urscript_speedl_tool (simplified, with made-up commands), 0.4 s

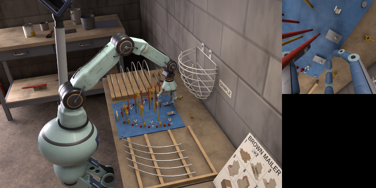R 114 998 1511, 0 100 -1, 98 0 20, 54, tips 0 -63 147, 18 10 147, -18 11 147. Base. Camera 1871, -4 53 85, 100 7 0

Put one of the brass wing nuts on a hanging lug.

speedl(in_tool([-0.053, -0.023, -0.104, 0.02, 0.24, 0.49]), a=5)
rq_move(189)
set_thumb([0.000, 0.051, 0.000])
set_index([-0.009, -0.005, -0.002])
set_middle([0.005, -0.005, 0.000])
set_base([0.000, 0.000, 0.000])
